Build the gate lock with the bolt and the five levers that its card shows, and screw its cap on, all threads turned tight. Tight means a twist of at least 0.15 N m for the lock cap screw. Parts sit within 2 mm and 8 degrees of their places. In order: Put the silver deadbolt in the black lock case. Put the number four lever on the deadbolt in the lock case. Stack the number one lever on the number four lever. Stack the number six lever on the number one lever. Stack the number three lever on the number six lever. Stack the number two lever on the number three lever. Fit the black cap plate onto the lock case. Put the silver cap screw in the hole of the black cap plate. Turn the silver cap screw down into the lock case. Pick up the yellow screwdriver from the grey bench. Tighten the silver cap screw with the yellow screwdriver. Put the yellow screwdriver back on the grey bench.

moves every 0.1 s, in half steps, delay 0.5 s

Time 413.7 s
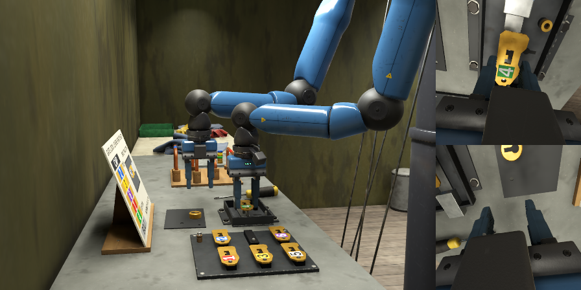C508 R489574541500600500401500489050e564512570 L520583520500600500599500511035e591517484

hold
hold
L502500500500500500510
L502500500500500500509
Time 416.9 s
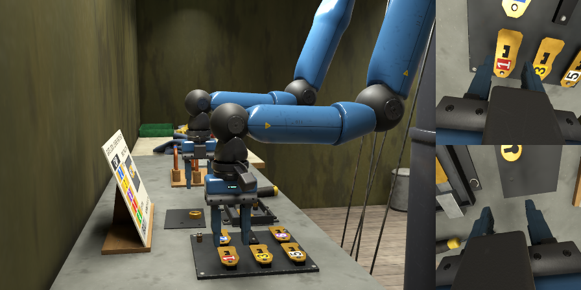C508 R489574541500600500401500489050e564512570 L507579446500600500599500511047e584515467

hold
L499512504
L499524506500500500497
L499528504
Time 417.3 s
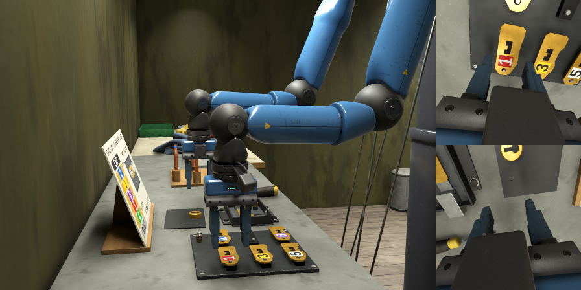C508 R489574541500600500401500489050e564512570 L507579446500600501599500511047e583515467

L498526501
L498516500
L500506500
hold
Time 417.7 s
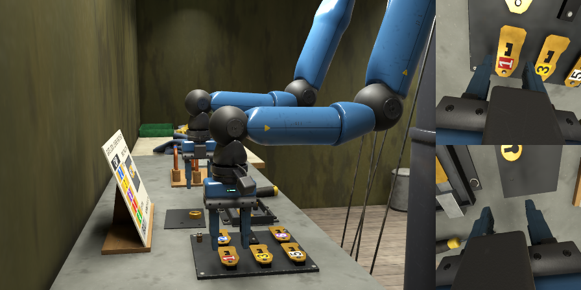C508 R489574541500600500401500489050e564512570 L506582446500600501599500511044e583515467

L502500500500500500460
L502498500500500500460
L500498500500500500460
L500500500500500500460
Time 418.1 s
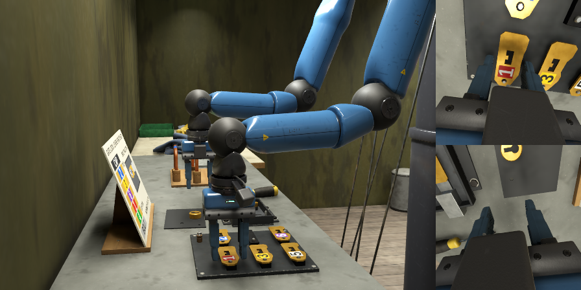C508 R489574541500600500401500489050e564512570 L506586447500600501599500511044e582515467

L500500500500500500490
L500500500500500500490
L500500500500500500490
hold
hold
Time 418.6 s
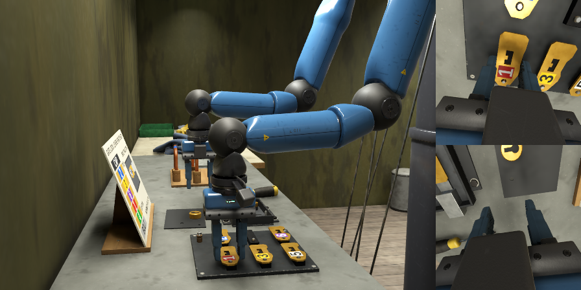C508 R489574541500600500401500489050e564512570 L506586447500600501599500511035e582515467

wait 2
L501480502
L502464509
L508462541
L516470576
L522484602
L523496615500500500500
L522500619
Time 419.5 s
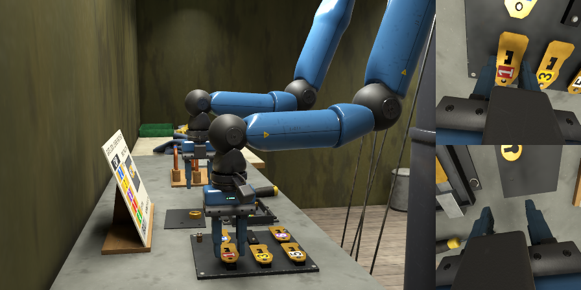C508 R489574541500600500401500489050e564512570 L506582447500600501599500511035e583515468

L522500619
L524500619
L524500619
L522500619
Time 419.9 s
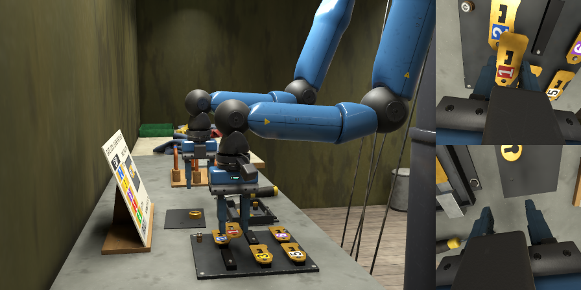C508 R489574541500600500401500489050e564512570 L510578468500600500599500511035e590517474

L521500616
L519500606
L516500586
L511504556
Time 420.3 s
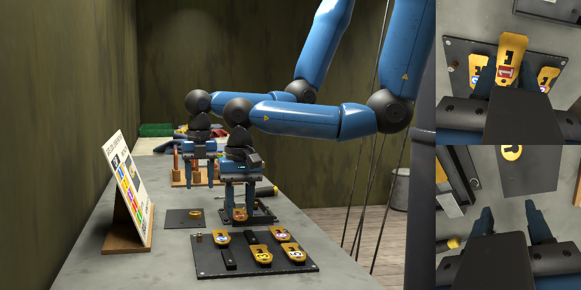C508 R489574541500600500401500489050e564512570 L515578494500600500599500511035e594518478

L505506530
L501512511
L500514502
L500508500
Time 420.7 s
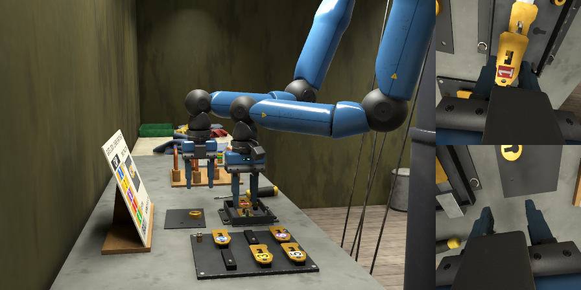C508 R489574542500600500401500489050e564512570 L519578517500600500599500511035e592517483

hold
hold
L502502500
L502506499
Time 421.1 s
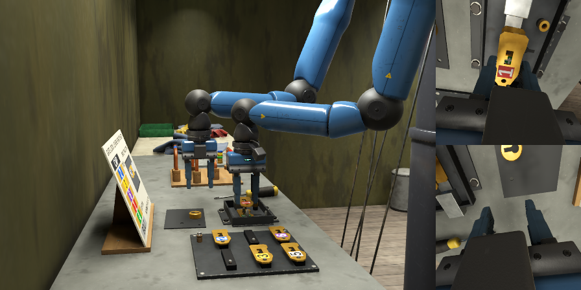C508 R489574541500600500401500489050e564512570 L520581521500600500599500511035e591517484

L500512498
L500516498
L500518500
L500518500
L500516500
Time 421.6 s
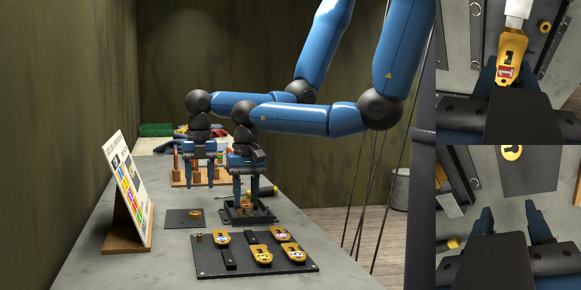C508 R489574541500600500401500489050e564512570 L520581521500600500599500511035e591517484

L500514500
hold
hold
L502500500
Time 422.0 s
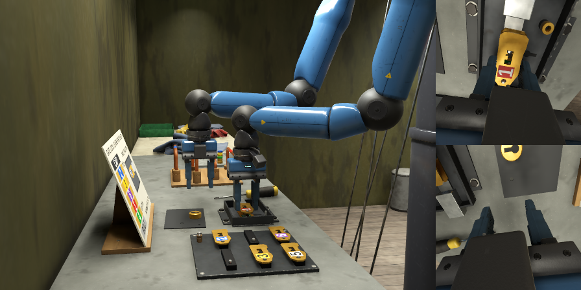C508 R489574541500600500401500489050e564512570 L520585521500600500599500511035e591517485

hold
hold
L500500500500500500510
L500500500500500500509
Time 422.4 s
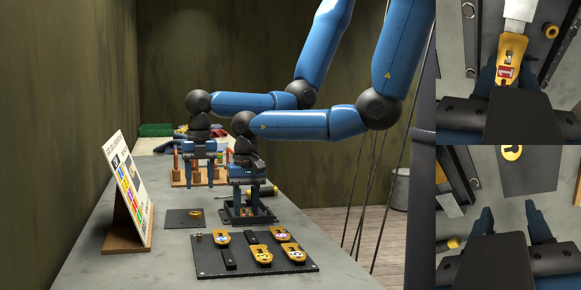C508 R489574541500600500401500489050e564512570 L520588521500600500599500511035e591517485

hold
hold
hold
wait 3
L502482500
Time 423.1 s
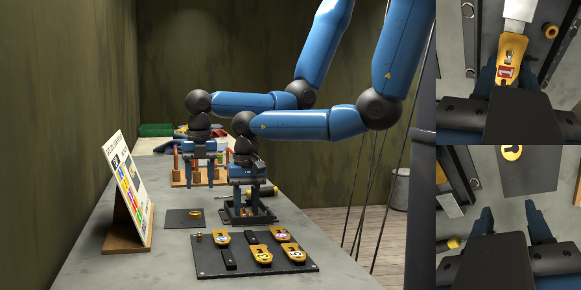C508 R489574541500600500401500489050e564512570 L520588521500600500599500511044e591517485

L503462497
L507450479
L515450456
L527470426
L535496401
L540506390
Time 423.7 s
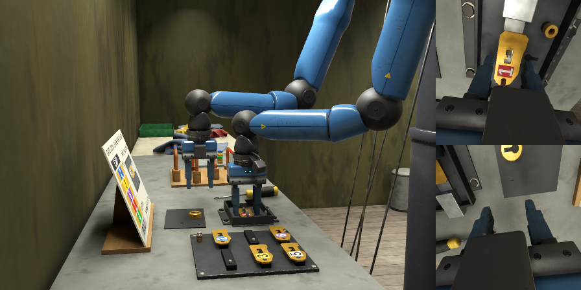C508 R489574541500600500401500489050e564512570 L520585521500600500599500511044e591517484

L540506390
L539508394
L535508400
L525504424
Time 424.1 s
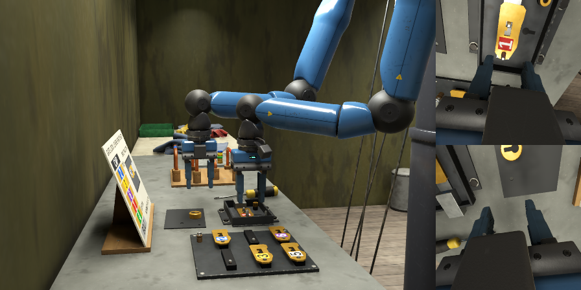C508 R489574542500600500401500489050e564512570 L525577509500600500599500511044e601519478

L516504452
L508502475
hold
hold
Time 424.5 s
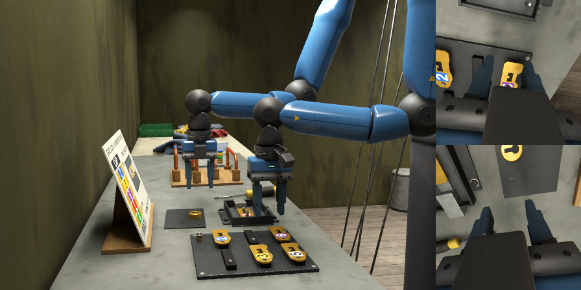C508 R489574541500600500401500489050e564512570 L534579482500600501599500511044e614519474

hold
L499514504
L497526505
L497530503
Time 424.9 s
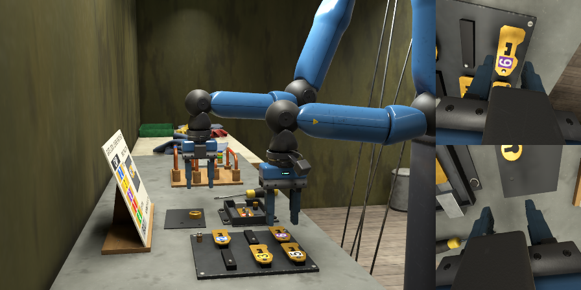C508 R489574541500600500401500489050e564512570 L536579476500600501599500511044e617519475

L500528502
L502516500
L500504500
hold
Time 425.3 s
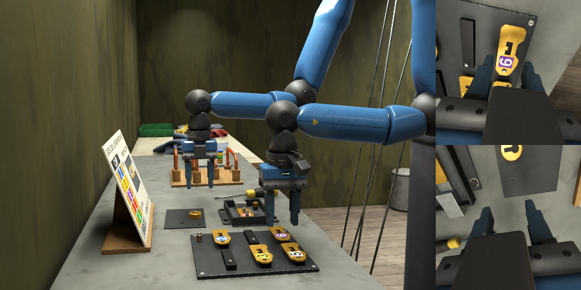C508 R489574541500600500401500489050e564512570 L536581476500600500599500511044e616519475

L500500500500500500460
L500500500500500500460
L500500500500500500460
hold
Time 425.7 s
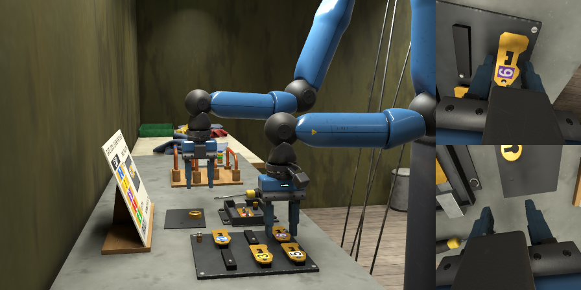C508 R489574541500600500401500489050e564512570 L536586477500600500599500511044e616519475

L500498500500500500490
L500498500500500500490
L500500500500500500490
hold
hold
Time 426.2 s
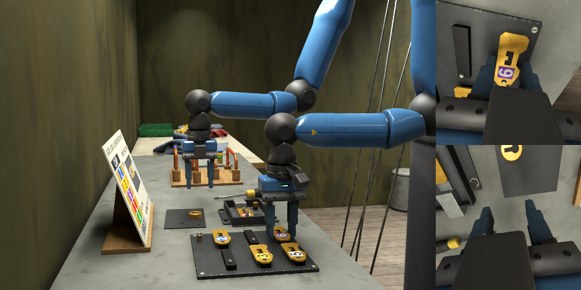C508 R489574541500600500401500489050e564512570 L536586477500600500599500511035e616519475

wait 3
L502480500
L498464508
L486464538
L474470572
L466484595
L461496608
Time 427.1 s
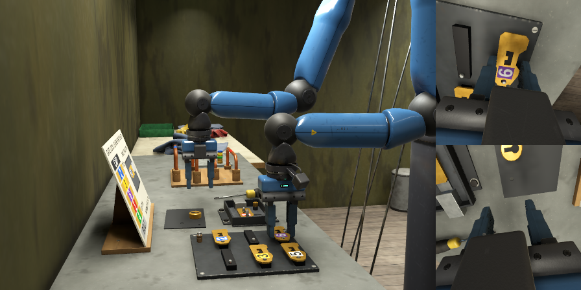C508 R489574541500600500401500489050e564512570 L536585477500600500599500511035e616519475

L460500612
L462500610
L468500597
L472500580
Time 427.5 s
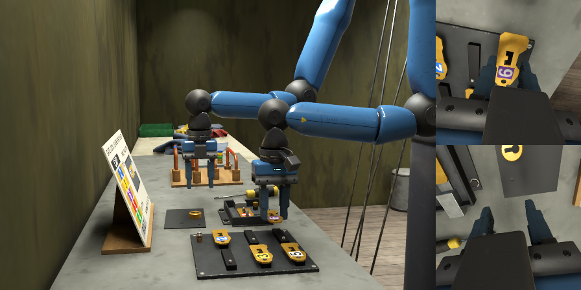C508 R489574541500600500401500489050e564512570 L531578490500600500599500511035e609519475

L481504551
L492508525
L498510510
L500512502
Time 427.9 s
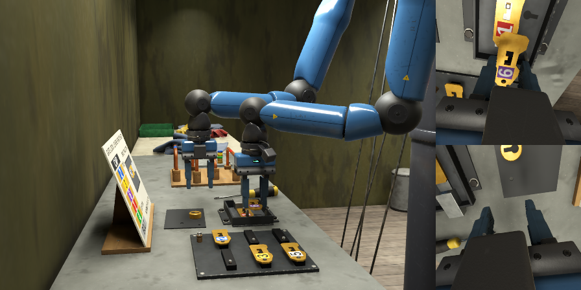C508 R489574541500600500401500489050e564512570 L523579513500600500599500511035e596518481

hold
hold
L500500500
hold
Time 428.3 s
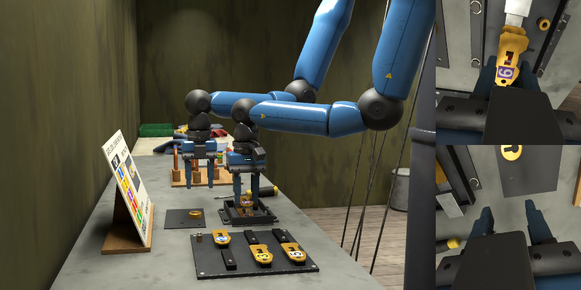C508 R489574541500600500401500489050e564512570 L520580521500600500599500511035e591517484

hold
L500506500
L500514500
L502518500
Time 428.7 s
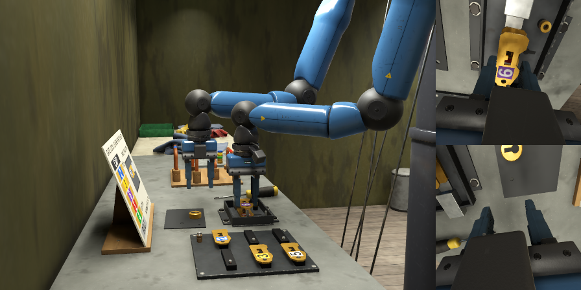C508 R489574541500600500401500489050e564512570 L520581521500600500599500511035e591517484

L502518500
L500518500
L500516500
hold
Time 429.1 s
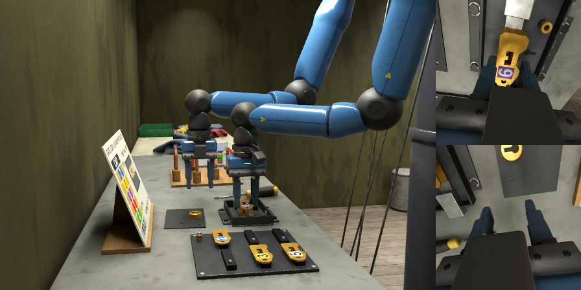C508 R489574541500600500401500489050e564512570 L520584521500600500599500511035e591517485

hold
L500504500500500500510
L500504500500500500509
hold
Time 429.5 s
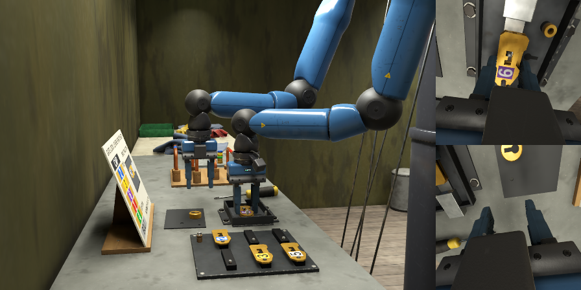C508 R489574541500600500401500489050e564512570 L520587521500600500599500511035e590517485

hold
hold
hold
hold
hold
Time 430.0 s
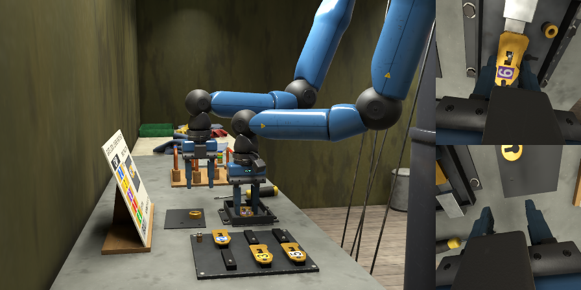C508 R489574541500600500401500489050e564512570 L520587521500600500599500511039e590517485

hold
L500482500
L500464498
L501452480
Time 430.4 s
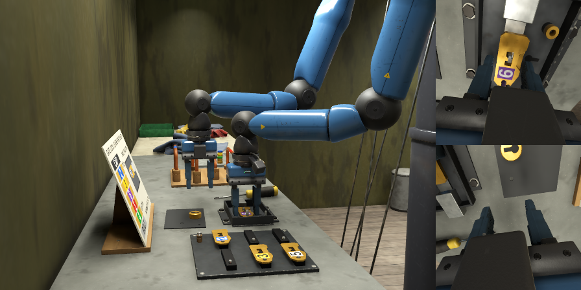C508 R489574541500600500401500489050e564512570 L520588521500600500599500511044e590517485

L503450453
L503470420
L503492396
L504504386
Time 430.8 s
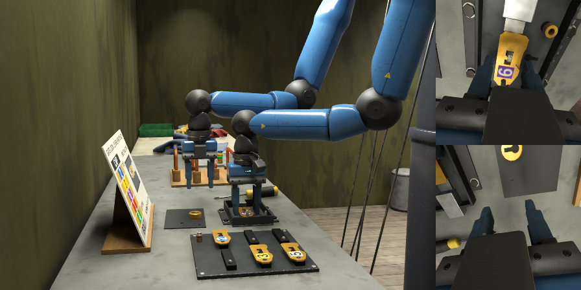C508 R489574541500600500401500489050e564512570 L520585521500600500599500511044e591517484

L504506384
L504506384
L504504386
L504506386
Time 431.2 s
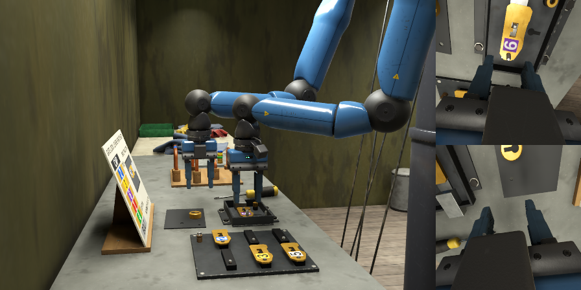C508 R489574542500600500401500489050e564512570 L520577508500600500599500511044e597518479

L504504384
L504504386
L504504394
L502504418
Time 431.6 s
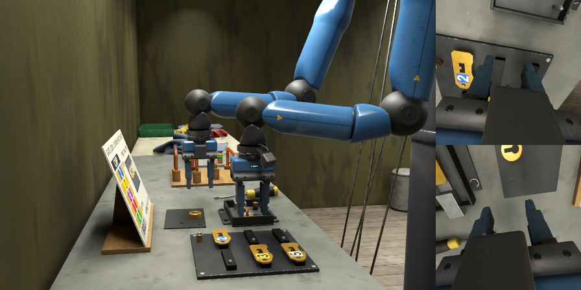C508 R489574541500600500401500489050e564512570 L522578482500600501599500511044e602519475

L501502447
L500502475
L500500494
hold
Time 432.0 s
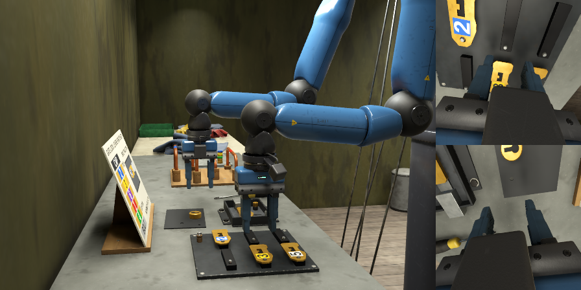C508 R489574541500600500401500489050e564512570 L523579458500600501599500511044e601519473

hold
L498512501
L497526503
L499530504
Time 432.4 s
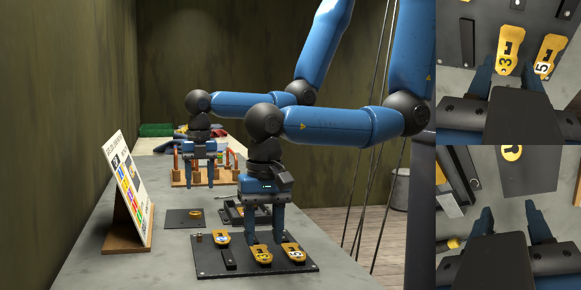C508 R489574541500600500401500489050e564512570 L523579448500600501599500511044e599519472

L500526502
L500516502
hold
hold
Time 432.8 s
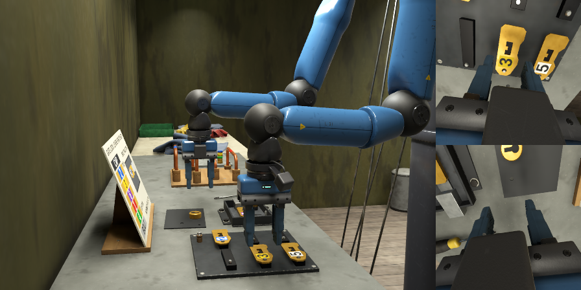C508 R489574541500600500401500489050e564512570 L523582448500600500599500511044e599519472

L502498499500500500460
L502500499500500500460
L500500500500500500460
L500500500500500500464
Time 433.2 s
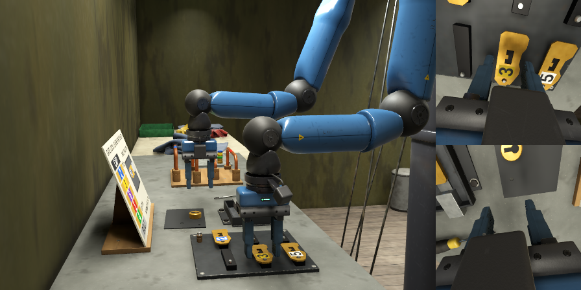C508 R489574541500600500401500489050e564512570 L522586449500600500599500511044e599519472

hold
hold
hold
hold
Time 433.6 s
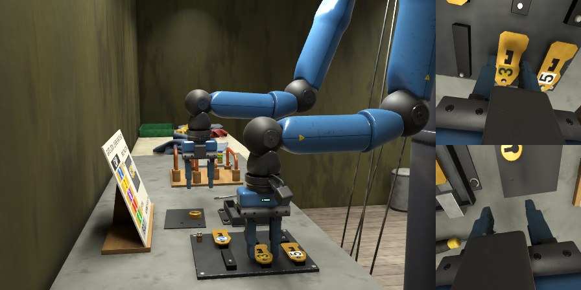C508 R489574541500600500401500489050e564512570 L523586448500600500599500511035e599519472

hold
L500482502
L500464508
L499462539
L498470574
L498484600
L499496613
L498500617
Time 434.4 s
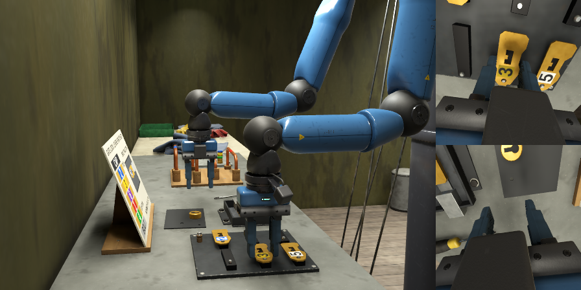C508 R489574541500600500401500489050e564512570 L523583449500600500599500511035e599519472

L495500618
L496500616
L498500617
L497500619
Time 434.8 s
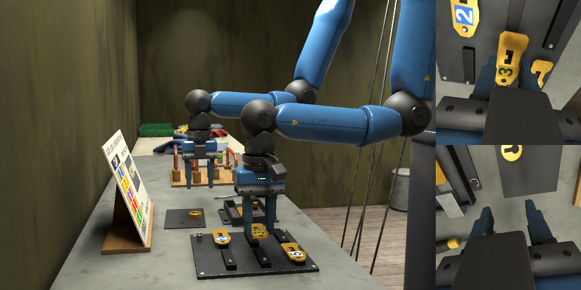C508 R489574541500600500401500489050e564512570 L522578466500600499599500511035e602519474

L496500616
L497500602
L496500581
L498502551
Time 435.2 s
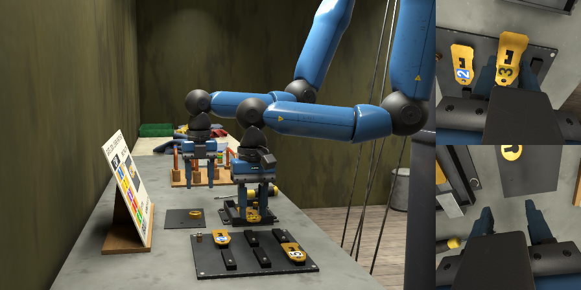C508 R489574541500600500401500489050e564512570 L521578492500600499599500511035e599519477

L500506525
L500510510
L500512502
L500508500
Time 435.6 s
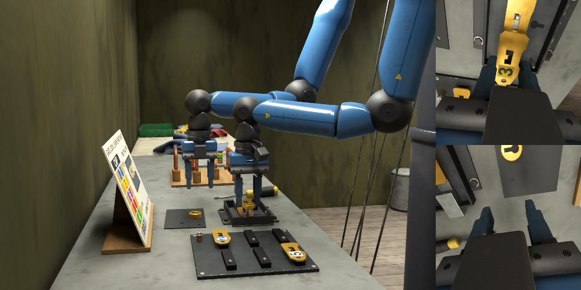C508 R489574541500600500401500489050e564512570 L520578515500600499599500511035e592517483

hold
hold
hold
L500506500
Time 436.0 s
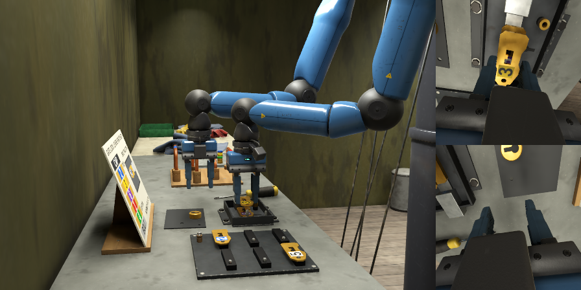C508 R489574541500600500401500489050e564512570 L520580521500600500599500511035e591517484

L500512500
L500516500
L500516500
L500516500
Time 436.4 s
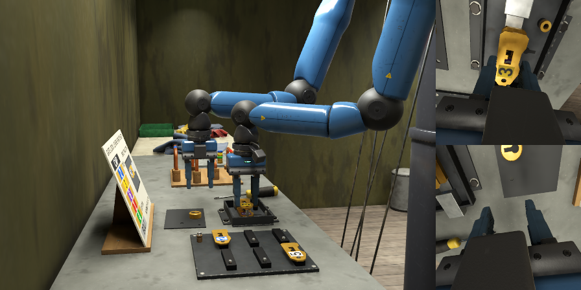C508 R489574541500600500401500489050e564512570 L520581521500600500599500511035e591517484

L500514500
hold
hold
hold
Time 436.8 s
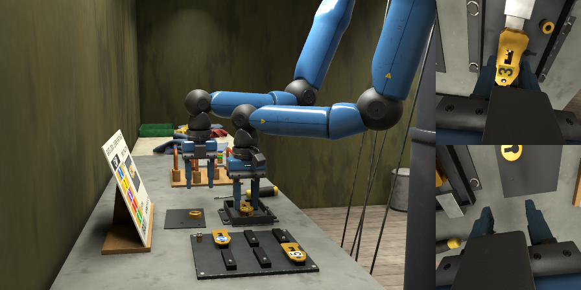C508 R489574541500600500401500489050e564512570 L520585521500600500599500511035e591517485

hold
L500502500500500500510
L500502500500500500509
hold
hold
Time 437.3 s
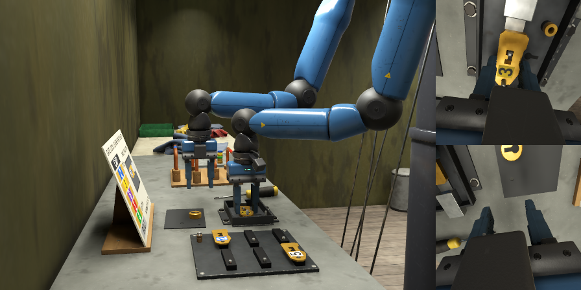C508 R489574541500600500401500489050e564512570 L520586521500600500599500511035e591517485

hold
hold
L502498500
hold
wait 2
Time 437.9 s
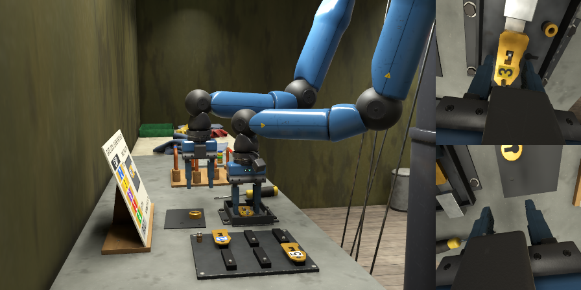C508 R489574541500600500401500489050e564512570 L520587521500600500599500511044e591517485

L500482500
L497462495
L491456471
L481460442
L470478414
